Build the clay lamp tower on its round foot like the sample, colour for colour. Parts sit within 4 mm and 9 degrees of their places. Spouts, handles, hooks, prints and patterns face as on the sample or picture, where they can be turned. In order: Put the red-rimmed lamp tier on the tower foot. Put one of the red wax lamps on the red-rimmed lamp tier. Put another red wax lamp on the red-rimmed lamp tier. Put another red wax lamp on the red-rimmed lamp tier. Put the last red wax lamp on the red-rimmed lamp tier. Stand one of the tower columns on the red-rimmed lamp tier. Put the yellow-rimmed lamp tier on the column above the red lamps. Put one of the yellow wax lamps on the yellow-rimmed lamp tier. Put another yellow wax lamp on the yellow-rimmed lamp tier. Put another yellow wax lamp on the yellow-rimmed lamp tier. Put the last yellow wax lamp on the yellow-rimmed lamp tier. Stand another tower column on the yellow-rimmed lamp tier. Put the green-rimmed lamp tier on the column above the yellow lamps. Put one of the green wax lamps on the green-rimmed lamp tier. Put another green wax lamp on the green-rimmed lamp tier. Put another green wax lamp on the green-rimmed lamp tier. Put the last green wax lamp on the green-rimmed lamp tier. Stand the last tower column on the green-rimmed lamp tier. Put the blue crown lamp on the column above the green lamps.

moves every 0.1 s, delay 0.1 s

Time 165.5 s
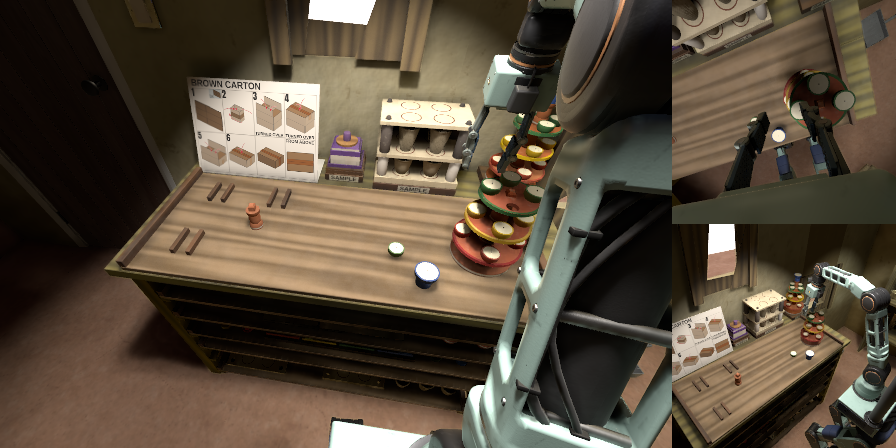C545 R571581378503599510597499476056e540508288 E508545

R449516491497500501500
R453523492498500501500
R457530492498500501500
R465538493497500501500e488502504
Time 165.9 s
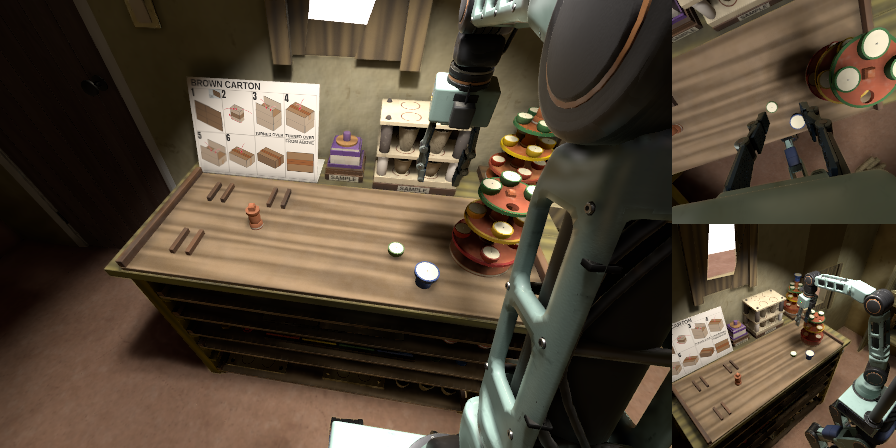C545 R549588374503600507597499476056e535506283 E508545

R473545495497500501500
R483550496498500502500
R492551497498500501500
R498546498498500501500
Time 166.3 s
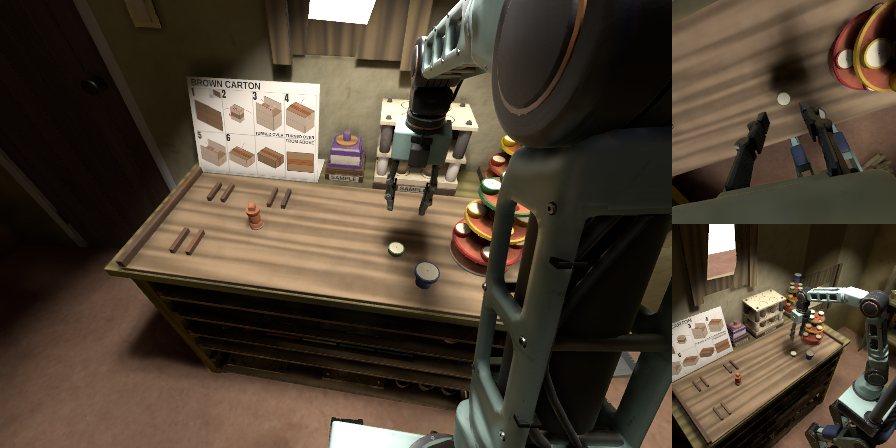C545 R537607371502600503597499476056e531507287 E508545

R500540499
R502531500499500501500
R501525500
R500517500
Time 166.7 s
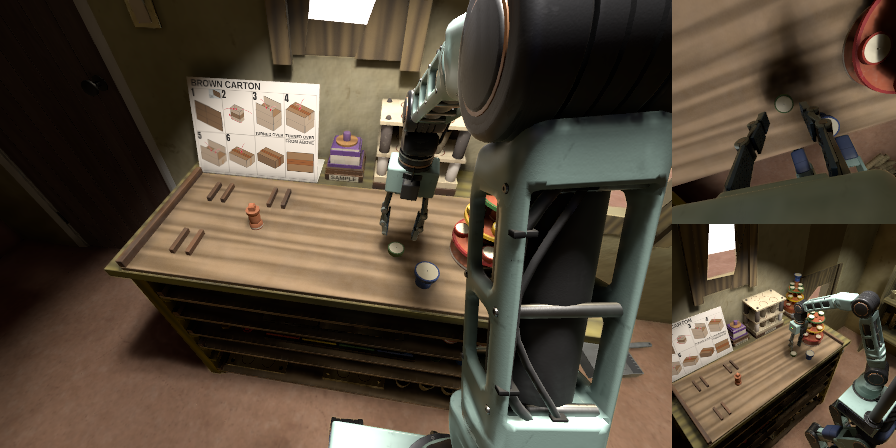C545 R537625371501600500597499476056e529511295 E508545

R501510499
R501504500
hold
hold
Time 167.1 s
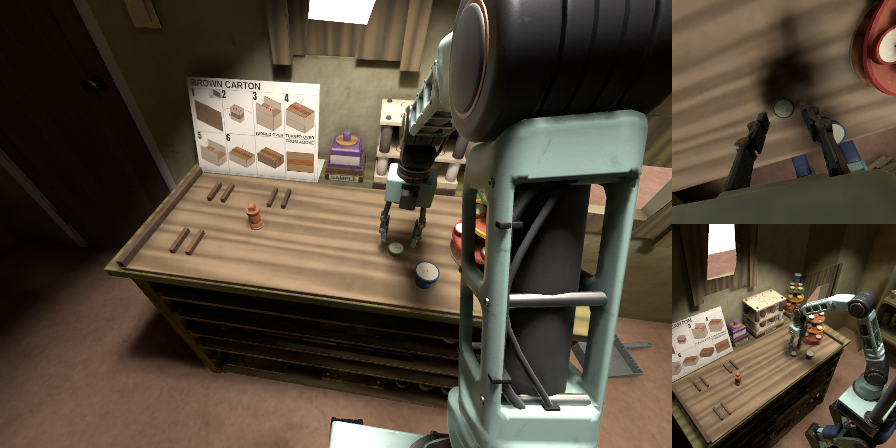C545 R537630371500600500597500476056e529513298 E508545

R500503500
R500507500
R500511500
R500513500
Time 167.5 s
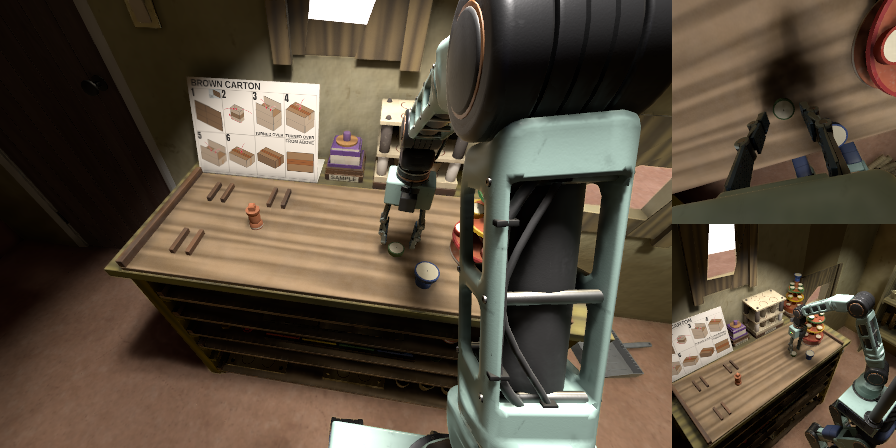C545 R537632371501600500597500476056e529513298 E508545

R500513500
R500512500
R500509500
R500507500
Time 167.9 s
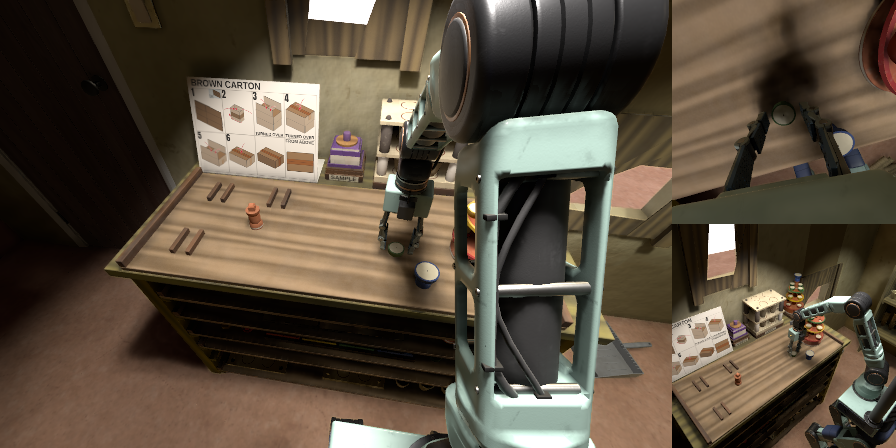C545 R537637371501600500597499476056e529515301 E508545

R500504500
R500502500500499500472
R500501500
R500501500
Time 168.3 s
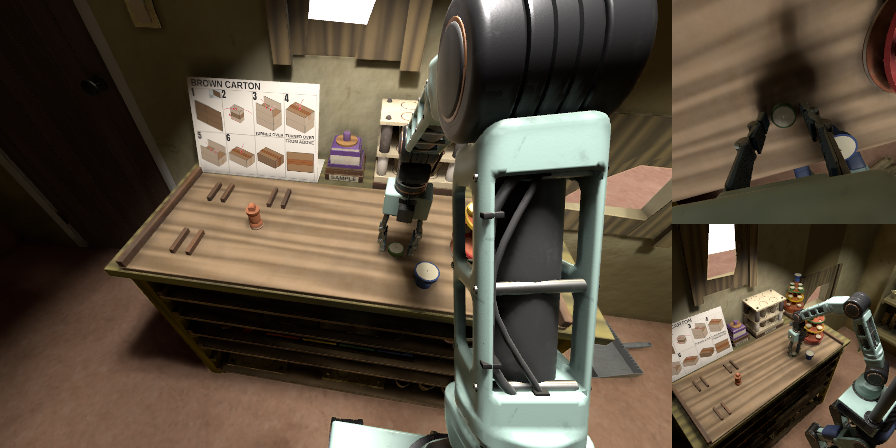C545 R537639371500600500597500477054e529515302 E508545

hold
hold
hold
hold
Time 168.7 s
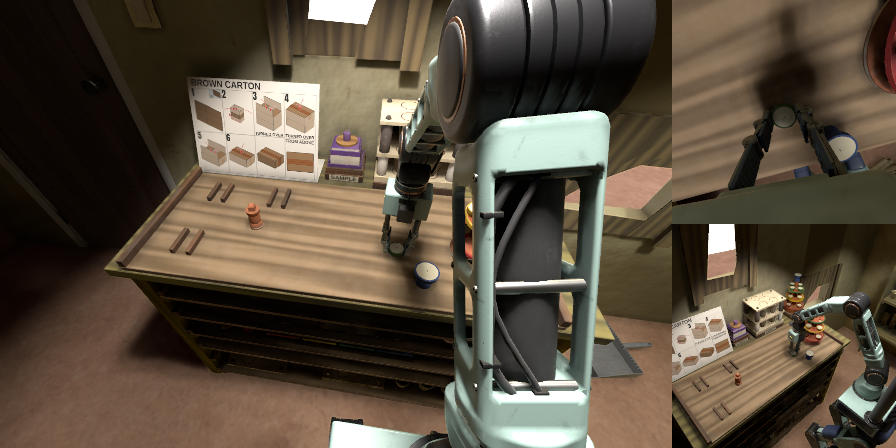C545 R537639371501600500597500477039e529515302 E508545

R500495499
R500489498
R501481494
R504474488
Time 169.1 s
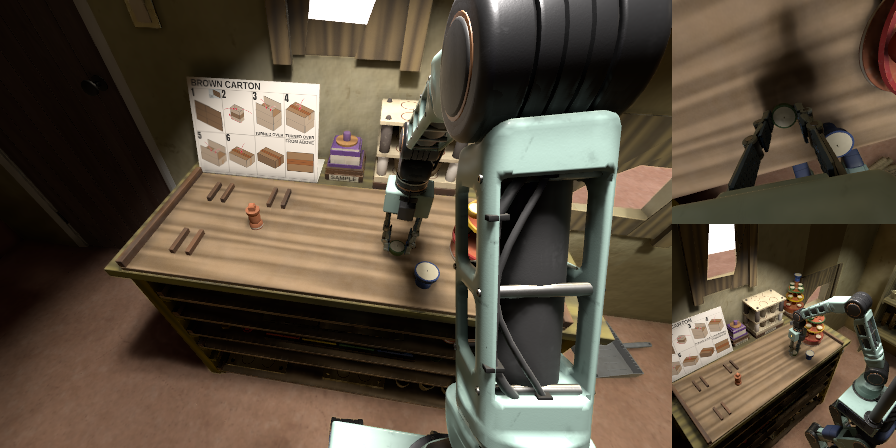C545 R537636370501600500597500477039e529514301 E508545

R511467480
R518463477
R524460477
R528459479
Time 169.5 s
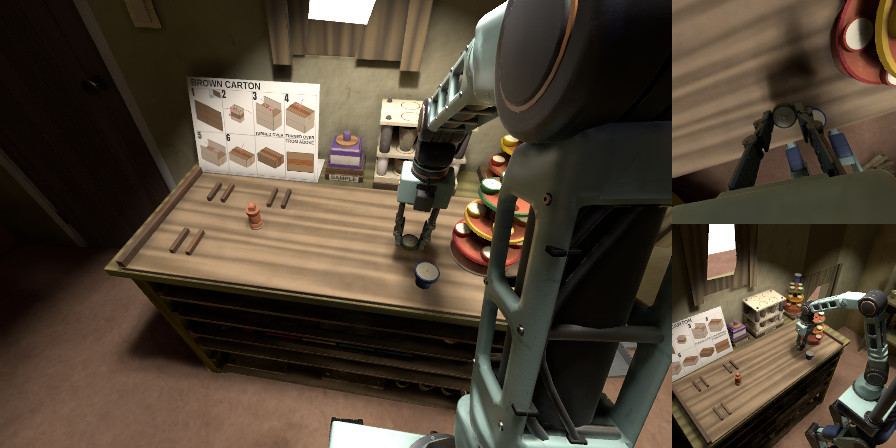C545 R543621362500600501597500477039e532508288 E508545

R531460484
R533460487
R535461490499501499500
R536462493
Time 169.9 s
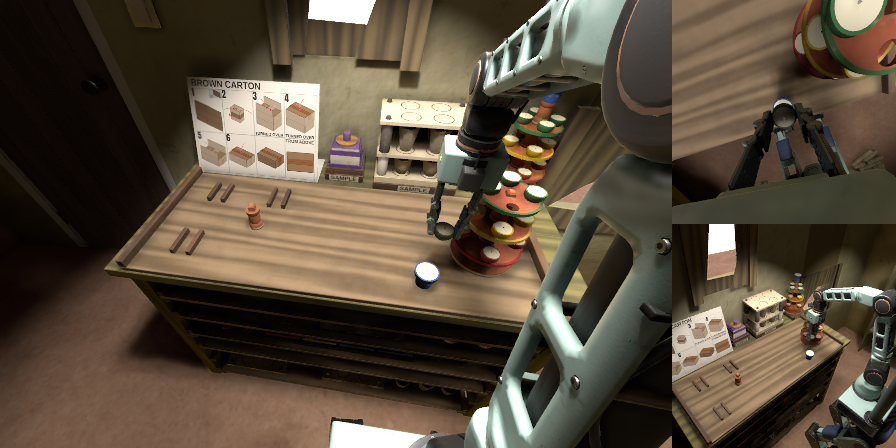C545 R556604355500600501597500477039e537503276 E508545

R539463496
R540465499
R538469504
R537475508
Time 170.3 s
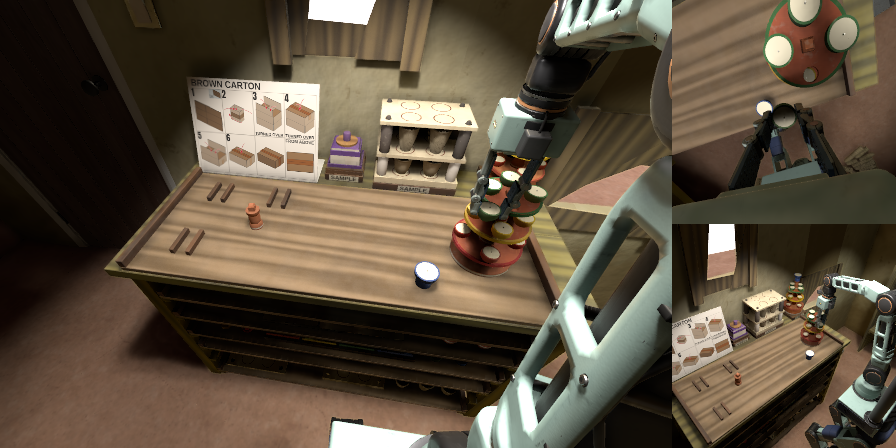C545 R573588354500600500597500476039e539503273 E508545

R533484512
R526494515
R517505515
R510512512
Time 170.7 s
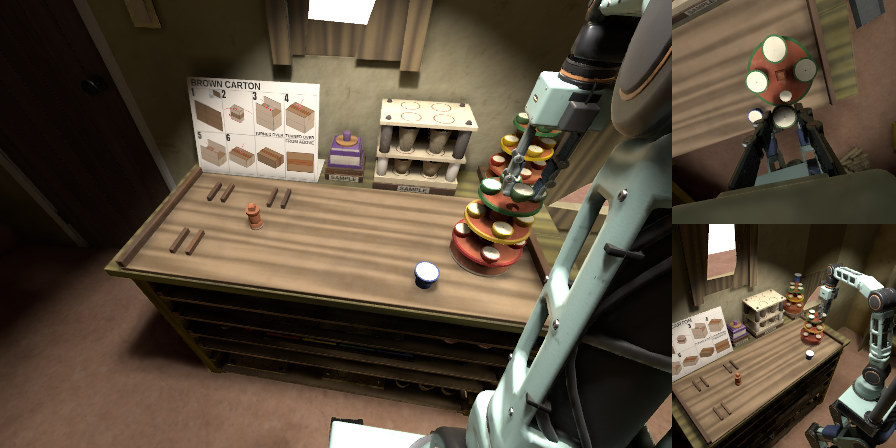C545 R586583360500600499597499476039e543506284 E508545

R505512507
R502508503
R500504500
hold
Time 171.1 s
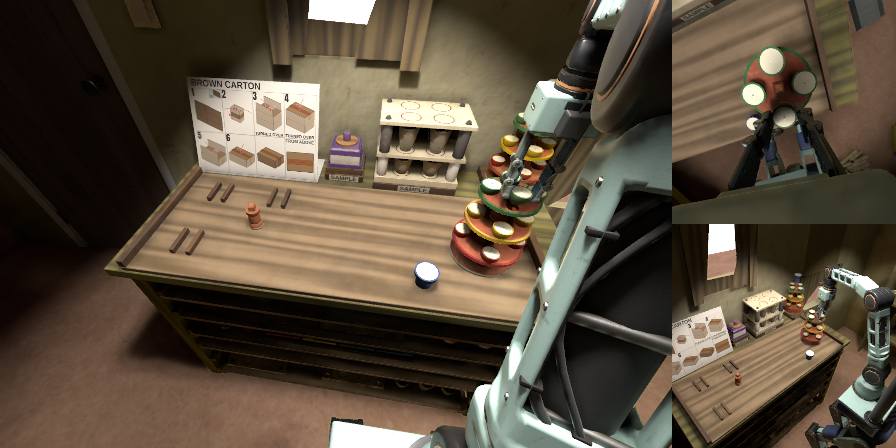C545 R588587362501600500597499476039e544507286 E508545

hold
R500503499
R501506499
R501507499
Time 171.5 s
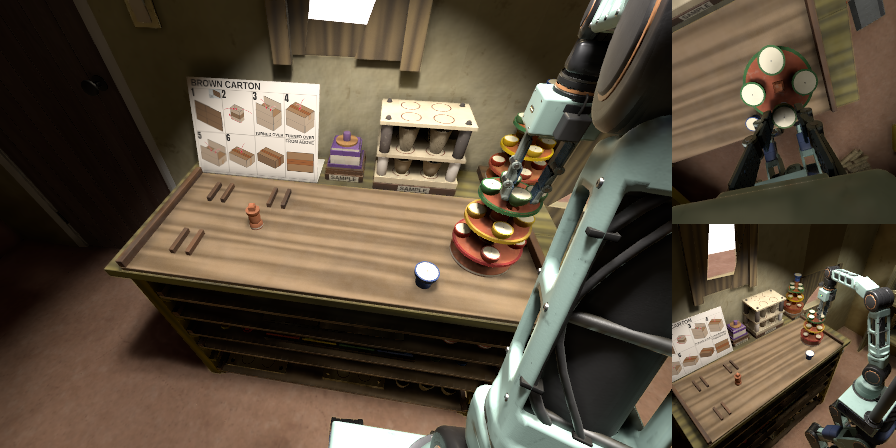C545 R588588362501600500597499476039e544507286 E508545

R500508499
R500508500
R500506500
R500504500
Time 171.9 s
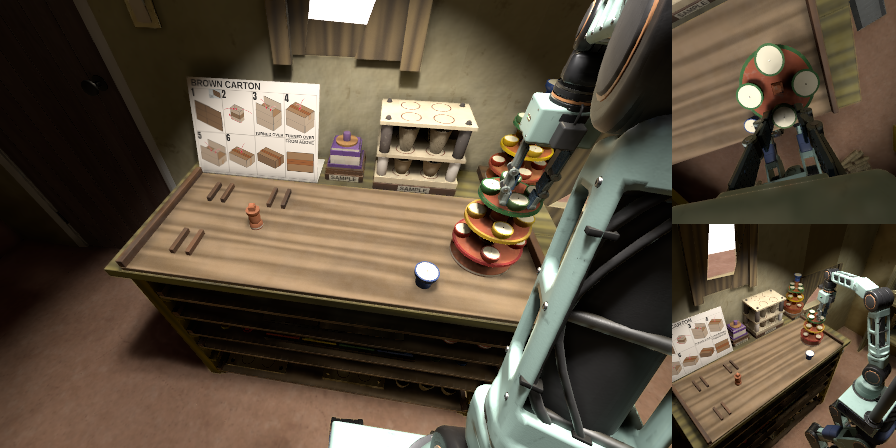C545 R588591362501600500597499476039e544507287 E508545

R500502500
hold
hold
R500501500500500500512
hold
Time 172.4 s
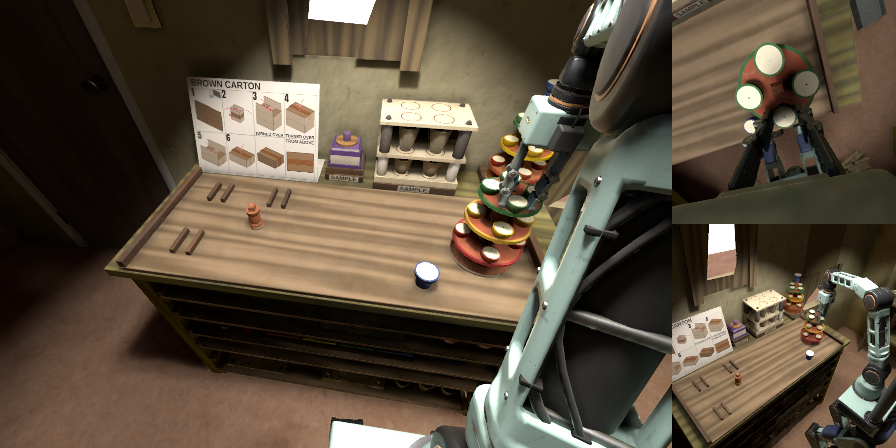C545 R588592362501600500597499476039e544507287 E508545

hold
hold
hold
hold
R500495500
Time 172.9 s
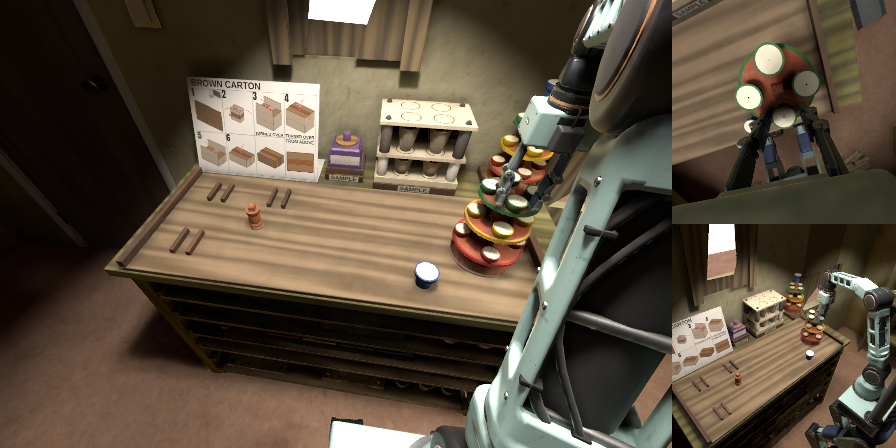C545 R588592361501600500597499476051e544507287 E508545

R500489500
R499481500
R497476500501499500500
R489478503501498500500
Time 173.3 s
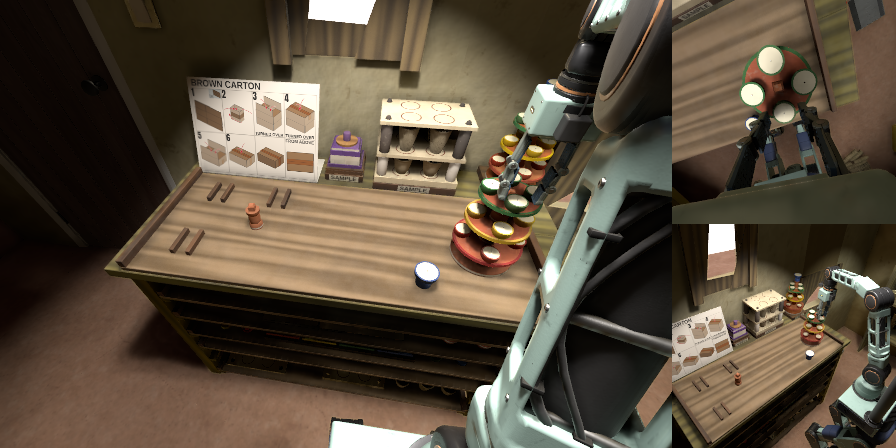C545 R588586361501600500597499476051e544507286 E508545

R479484505501498500500
R466492509500497500500
R456498511501497500500
R452503512501497500500
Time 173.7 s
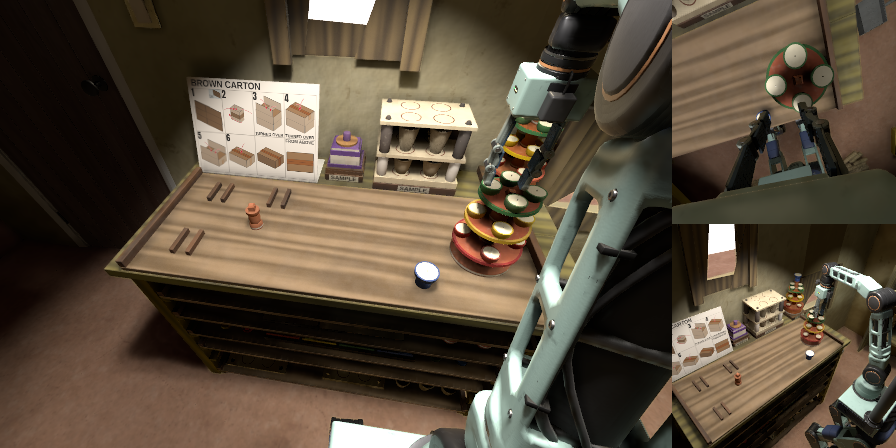C545 R576580364501600502598499480051e541506283 E508545

R450507512501497501500
R450510512501496501500
R450510512502496500500e487500500
R449511512502496500500
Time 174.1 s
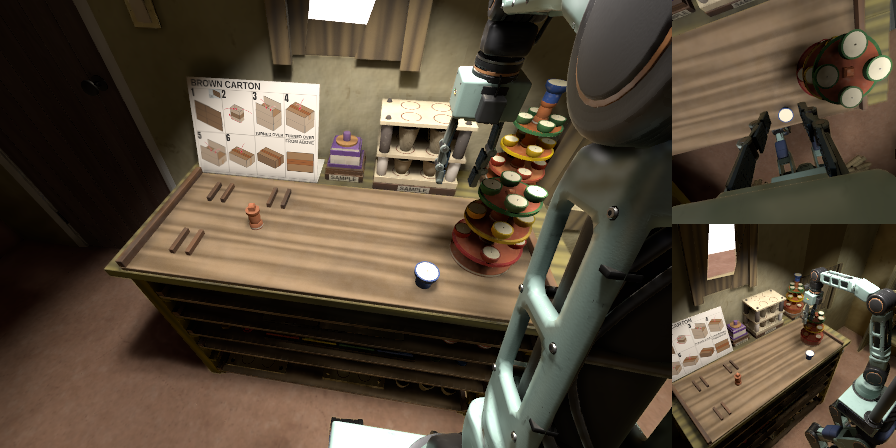C545 R552584370501600504599499486051e535505281 E508545

R450512513502497501500
R452512513502497501500
R451513512502497500500
R451513512501496500500
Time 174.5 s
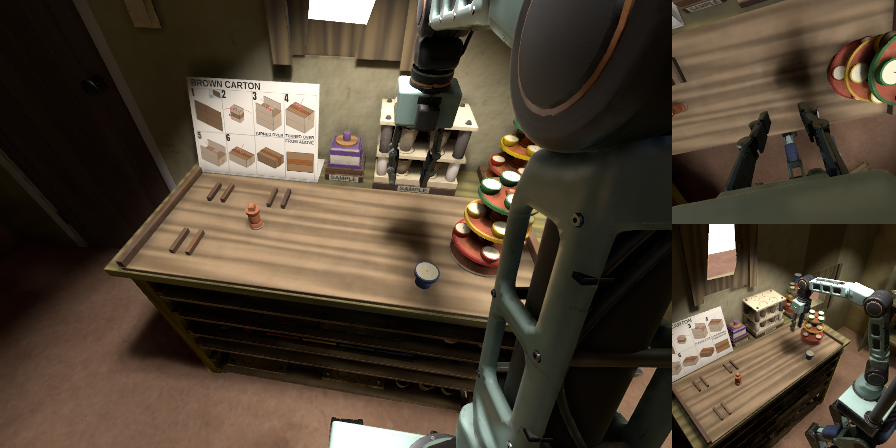C545 R533588375501600506599500490051e532506283 E508545

R450513512501496501500
R450514512502497501500
R451514512502497500500
R451515512502496500500
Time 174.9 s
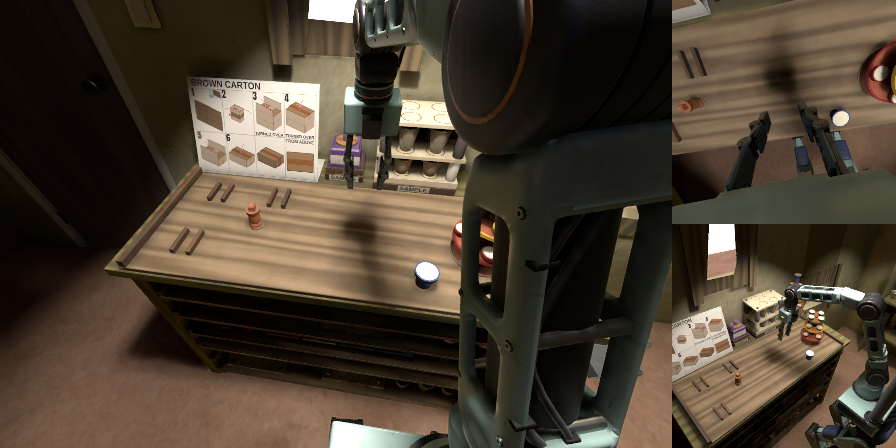C545 R512594380501600508600500495051e526508288 E508545

R452515512502496501500
R452514512502497501500
R452515512501497501500
R451516512501496500500
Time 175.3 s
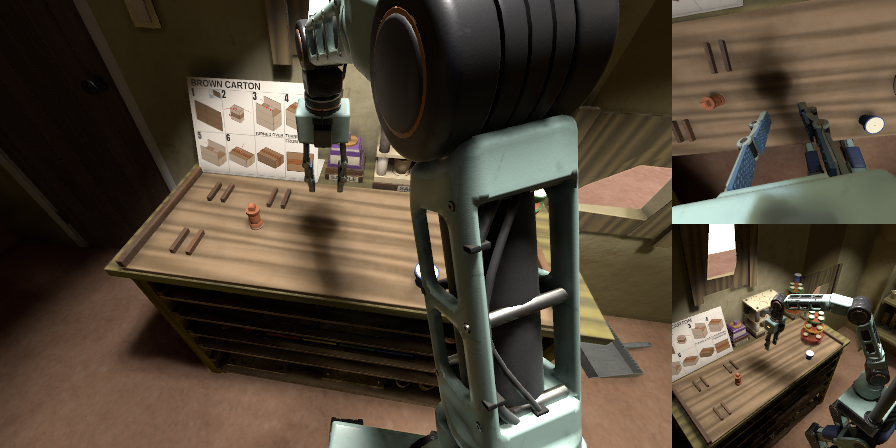C545 R490601385500599510600500500051e518513295 E508545

R452516512502496500500
R452516512502497501500
R453516512502497501500e474521514
R453516512502497501500
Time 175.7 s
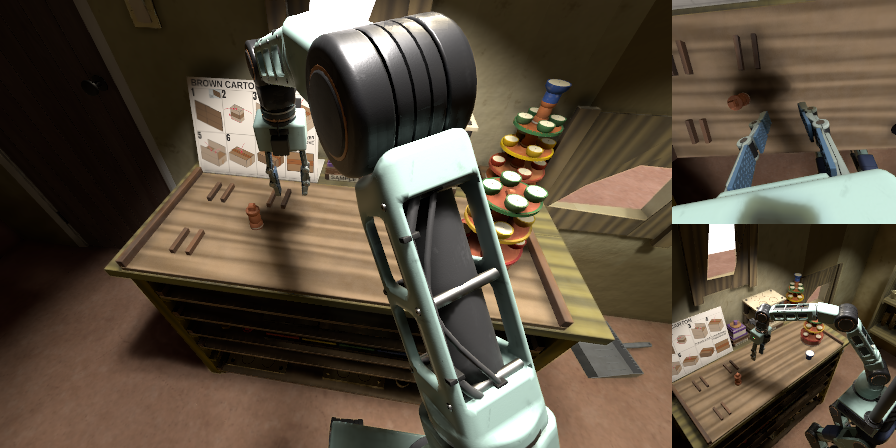C545 R466609390500599512600500506051e505524305 E508545

R455516511502497500500
R461515510502497500500
R466514509502497501500
R473511507
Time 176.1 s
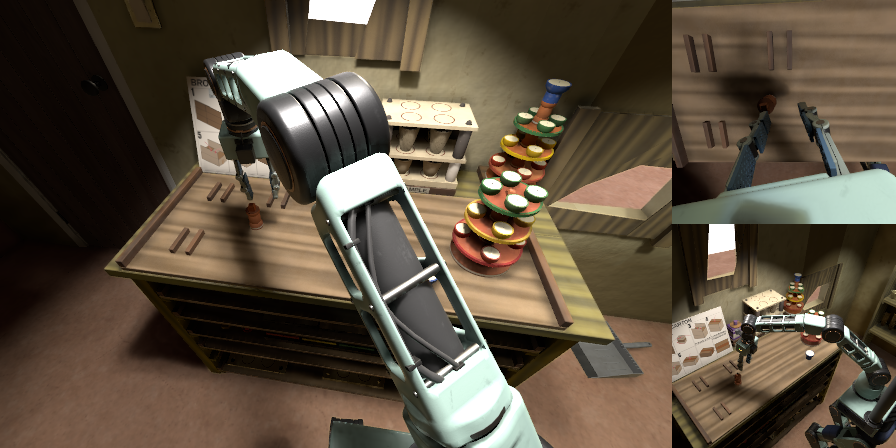C545 R451614394500599514599499510051e497533309 E508545

R480509505
R487508503
R493506502
hold
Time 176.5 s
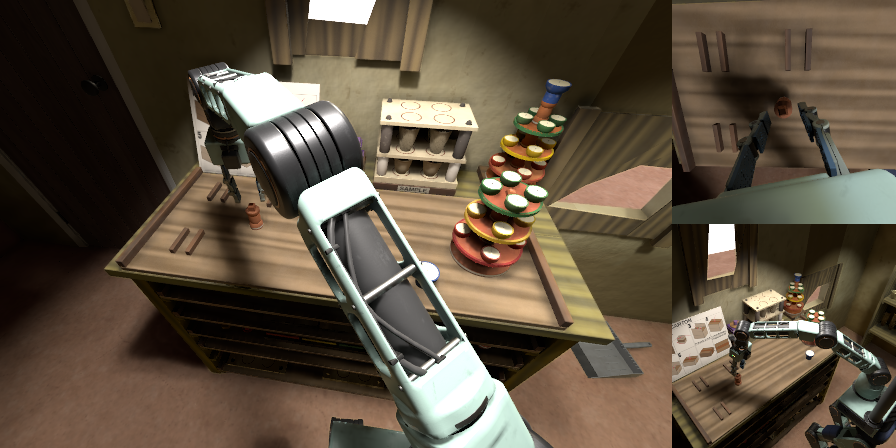C545 R443619396499599514599500511051e492540313 E508545

hold
hold
R499504501
R499508501
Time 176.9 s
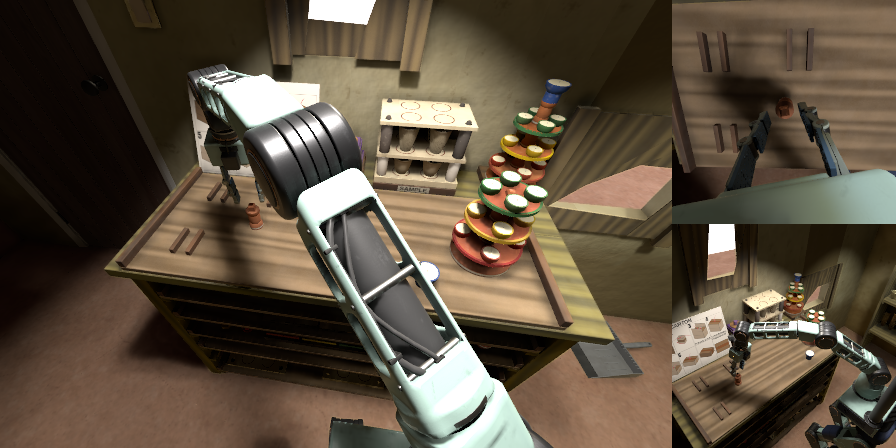C545 R442619396498599515599500511051e491540313 E508545

R499515501
R499520500
R499521500
R500518500
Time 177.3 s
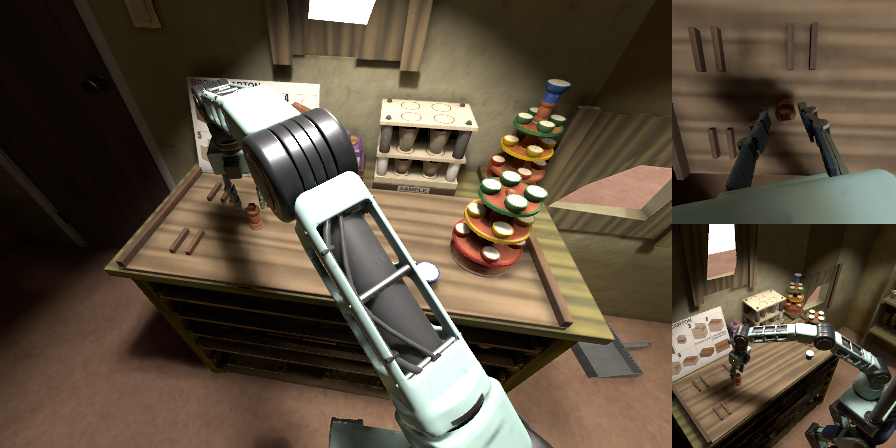C545 R442626396499599514599500511051e491542314 E508545

R500515500
R500514499
R500511500
R500508500
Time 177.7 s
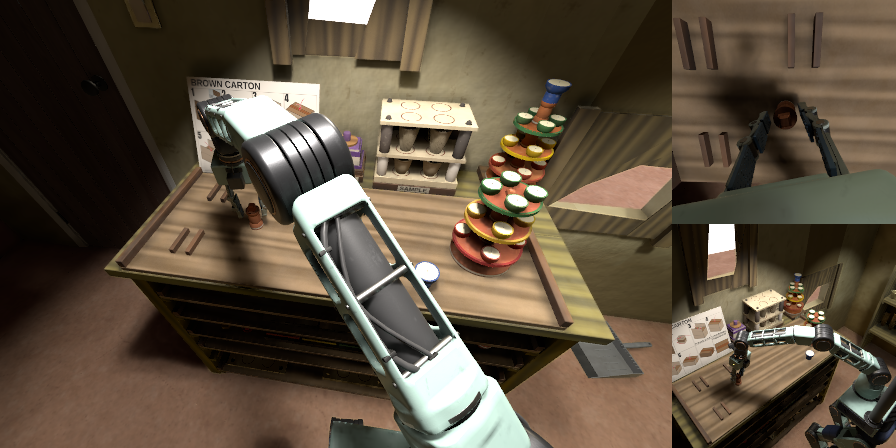C545 R442632396498599515599500511051e490544315 E508545

R500505500
R500503500500500500473
hold
R500501500
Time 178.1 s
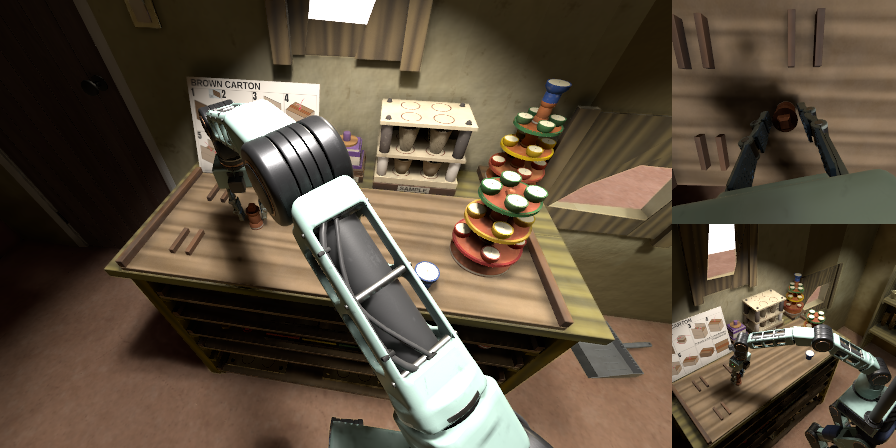C545 R442634396498599515599500511043e490545315 E508545

hold
hold
R500496500
R501490500
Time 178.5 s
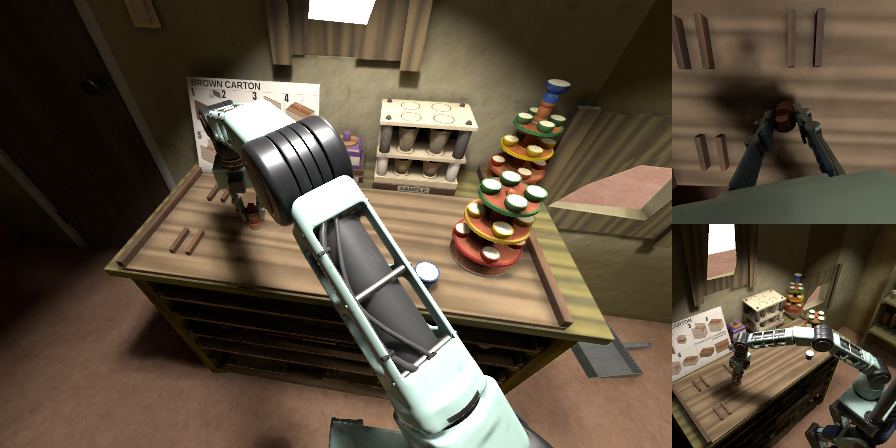C545 R442634396498599514599500511035e490545315 E508545

R506481499
R514476498500501500500
R526473496500502500500
R537472494500503500500
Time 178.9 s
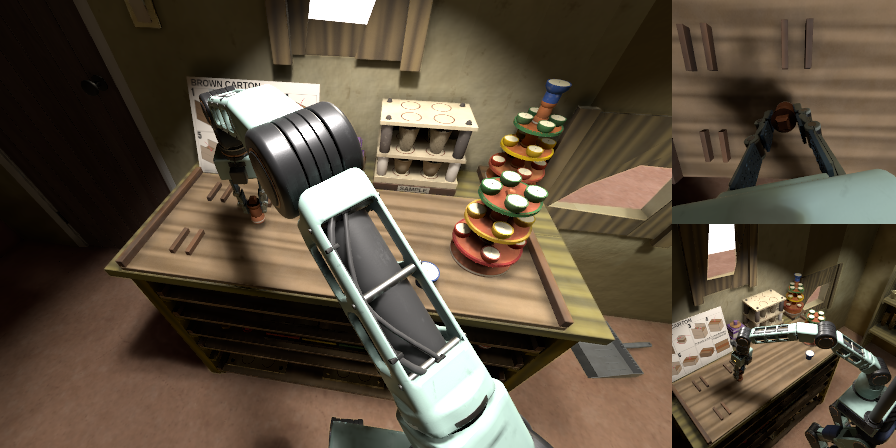C545 R446626396498599515599500510034e492540313 E508545

R544472492500503500500
R544474491499503499500
R545476492499503499500
R547476492499503499500
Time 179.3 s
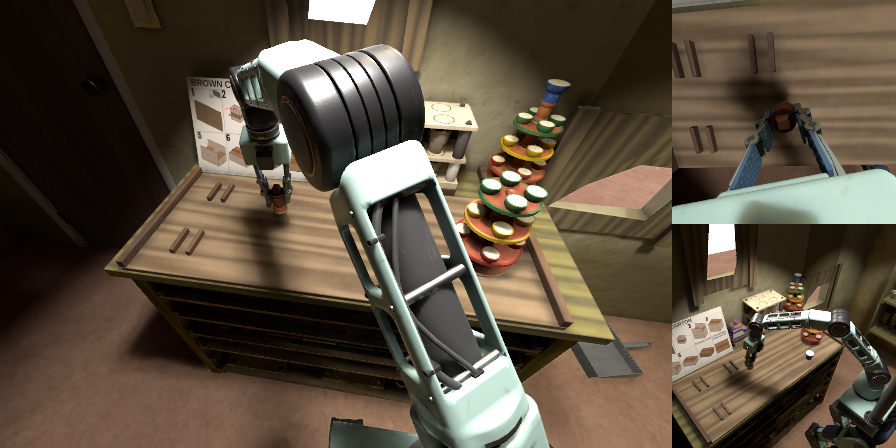C545 R464615392499599515600500506034e502527307 E508545

R549477492500503499500
R548478492500503499500
R548478491499503500500
R548478491499503500500
